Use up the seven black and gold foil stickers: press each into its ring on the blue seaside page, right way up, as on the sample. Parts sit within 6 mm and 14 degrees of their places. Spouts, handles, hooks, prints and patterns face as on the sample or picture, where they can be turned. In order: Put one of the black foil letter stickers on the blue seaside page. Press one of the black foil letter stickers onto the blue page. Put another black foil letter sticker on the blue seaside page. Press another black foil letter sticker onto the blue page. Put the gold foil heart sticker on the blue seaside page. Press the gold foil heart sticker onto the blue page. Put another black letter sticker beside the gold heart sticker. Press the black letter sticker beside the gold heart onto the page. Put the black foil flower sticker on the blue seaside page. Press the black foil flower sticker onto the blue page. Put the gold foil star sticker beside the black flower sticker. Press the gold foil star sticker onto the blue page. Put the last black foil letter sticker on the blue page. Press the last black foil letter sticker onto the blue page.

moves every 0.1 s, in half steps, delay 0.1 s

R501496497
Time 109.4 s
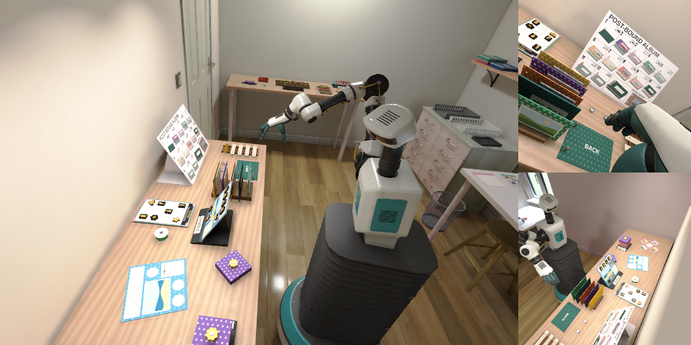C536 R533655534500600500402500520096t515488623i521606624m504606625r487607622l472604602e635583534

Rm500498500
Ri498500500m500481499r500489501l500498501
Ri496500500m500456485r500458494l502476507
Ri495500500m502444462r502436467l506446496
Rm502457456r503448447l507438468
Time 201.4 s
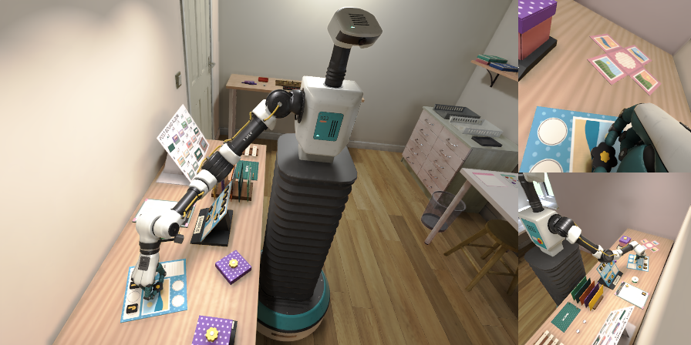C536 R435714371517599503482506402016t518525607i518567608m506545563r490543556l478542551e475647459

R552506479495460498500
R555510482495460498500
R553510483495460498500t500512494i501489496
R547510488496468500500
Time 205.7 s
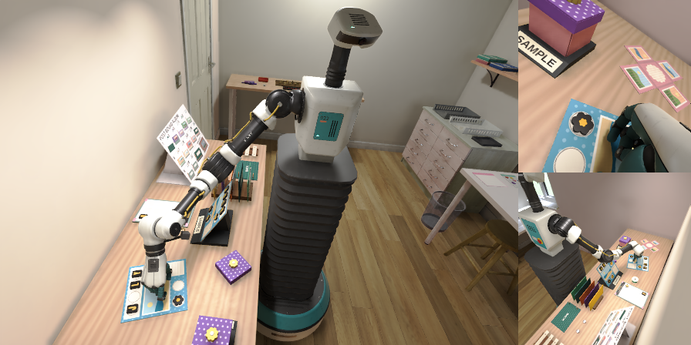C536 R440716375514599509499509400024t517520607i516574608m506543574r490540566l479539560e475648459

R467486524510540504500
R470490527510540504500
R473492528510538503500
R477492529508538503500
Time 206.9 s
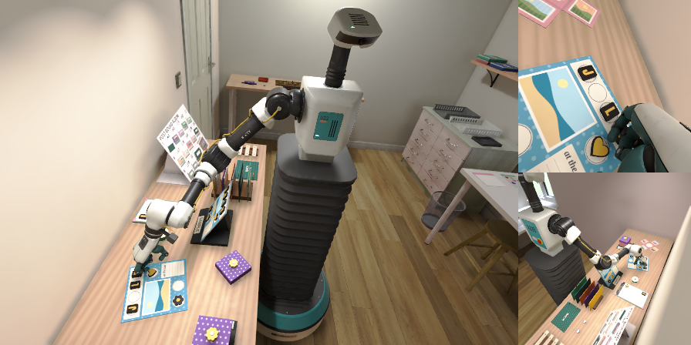C536 R426712393519597513426523437024t517520607i516574608m506544574r490540566l479539560e472648475

R503490544504540500500
R503490546505542502500
R505488545505542502500
R508488546504542500500
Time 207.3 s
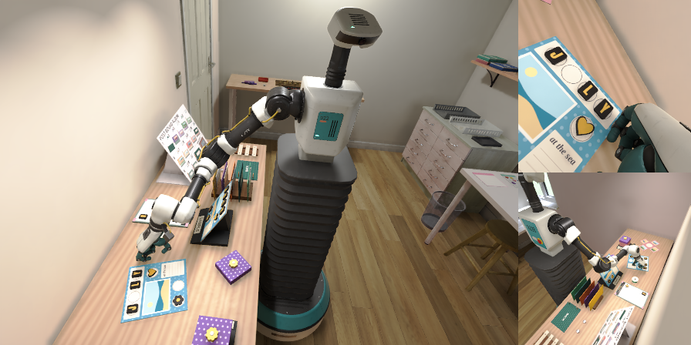C536 R426711402522597511411524461024t517520607i516574608m506544574r490540566l479539560e470647481

R509488548503540501500
R509488548503540503500
R509486548505540502500
R511486549505542502500
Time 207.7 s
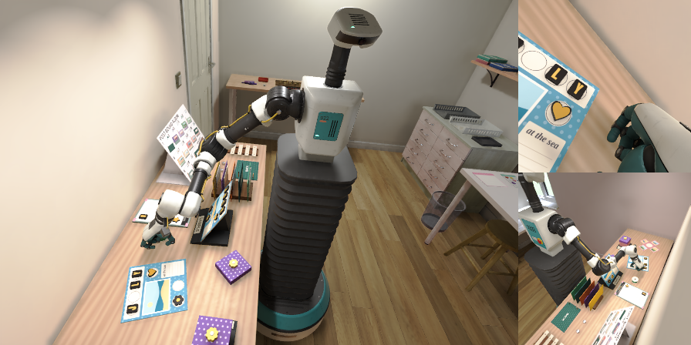C536 R427709411523597506404523488024t517520607i516574608m506543574r490540566l479539560e467644488

R510486552503542503500
R511488554503542503500
R510488552504540505500
R510488552506540504500
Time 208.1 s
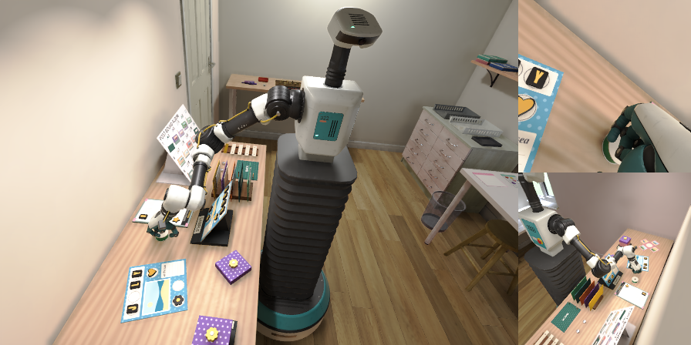C536 R429707421522598502404521516024t517520607i516574608m506544574r490540566l479539560e463637494

R510490552506540504500
R508492553506540504500
R508496553507540506500
R506500553507540508500
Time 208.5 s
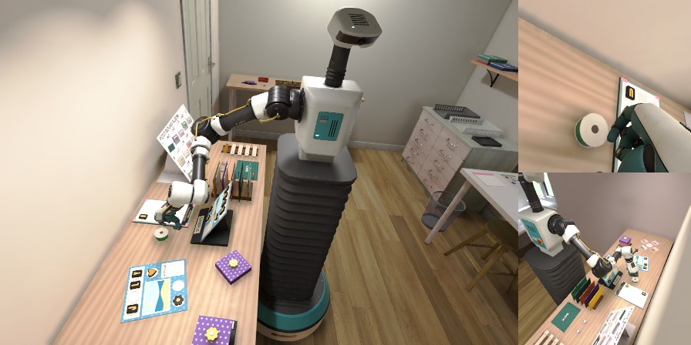C536 R430706432519598500411517543024t517520607i516574608m506544574r490540566l479539560e458629498

R505506556507540508500
R503512557509540507500
R502520558509540507500
R502532558512540508500
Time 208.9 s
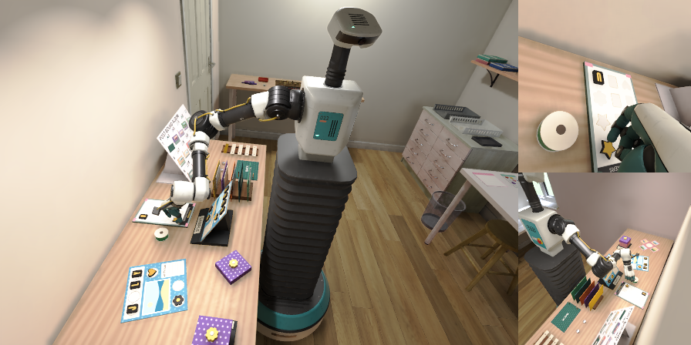C536 R431707443514599500426510567024t517520607i516574608m506544574r490540566l479539560e456625500

R500538554512534508500
R501536540510526504500
R502526525508516503500
R502512510503508503500
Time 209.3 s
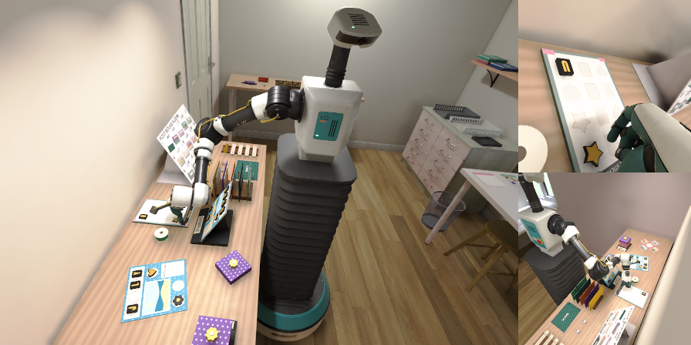C536 R431715454510599504444502583024t517520607i516574608m506544574r490540566l479539560e462634502

hold
R502496499500500500500
hold
hold
R502508499t500504500i500495500
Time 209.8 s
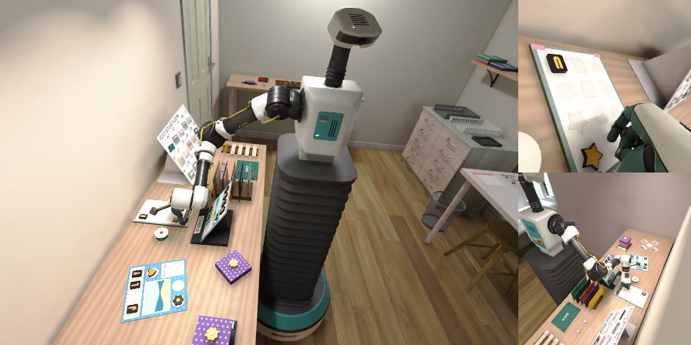C536 R431717455509599506447500585024t517520607i516574608m506544574r490540566l479539560e464637502

R502518499
R504520499
R504512499t500502499i500498499l500500499
R501504497t500501500i500500499l501500500
